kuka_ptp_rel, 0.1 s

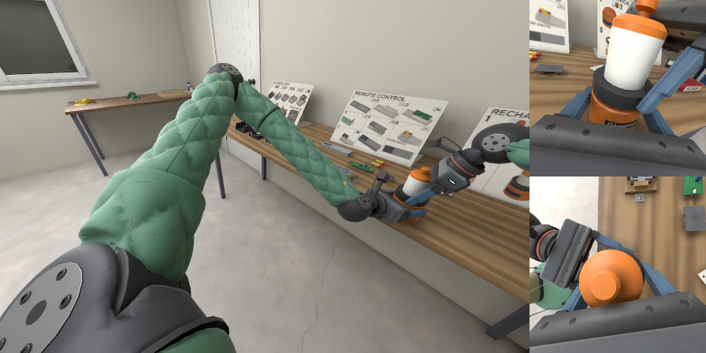R joints 104 34 -100 103 -67 61 -29, 754 30 77, -2 45 -89, 100 6 0, 83. L joints -65 142 47 129 -15 -53 -56, 751 35 42, 84 -52 -18, -53 -85 0, 83. Torso joints 446. Base. Camera 128 61 426, 62 57 -54, 67 -74 -1

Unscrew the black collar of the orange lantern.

R: PTP_REL {A1 -1.55, A2 -1.18, A3 1.84, A4 -2.44, A5 2.11, A6 4.91, A7 -10.67}
R: GRIP(73.0)
L: GRIP(73.4)
